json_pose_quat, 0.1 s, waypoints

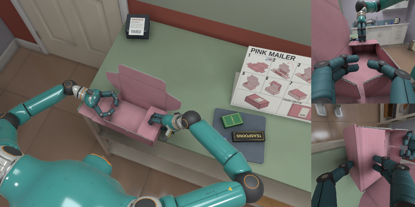R 440 -125 74, 5 58 -81, 6 81 58, 46, tips 0 -32 146, 12 31 146, -12 31 146. L 449 77 83, -5 -99 -11, -99 6 -13, 16, tips 0 17 130, 12 -16 130, -12 -16 131. Base. Camera 10 -302 1232, 41 17 -90, 35 -94 -2
{"right": {"position": [0.440, -0.125, 0.074], "rotation": [0.013, 0.036, 0.952, 0.305], "gripper": 0.046, "thumb": [0.000, -0.032, 0.146], "index": [0.012, 0.031, 0.146], "middle": [-0.012, 0.031, 0.146]}, "left": {"position": [0.449, 0.077, 0.083], "rotation": [0.451, 0.476, -0.573, 0.492], "gripper": 0.016, "thumb": [0.000, 0.017, 0.130], "index": [0.012, -0.016, 0.130], "middle": [-0.012, -0.016, 0.131]}, "base": [0.000, 0.000, 0.000]}

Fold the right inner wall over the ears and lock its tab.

{"right": {"position": [0.442, -0.122, 0.062], "rotation": [0.007, 0.042, 0.980, 0.192], "gripper": 0.045, "thumb": [0.000, -0.032, 0.145]}, "left": {"position": [0.448, 0.078, 0.069], "rotation": [0.451, 0.472, -0.573, 0.495], "gripper": 0.019, "thumb": [0.000, 0.019, 0.131], "middle": [-0.012, -0.016, 0.130]}}
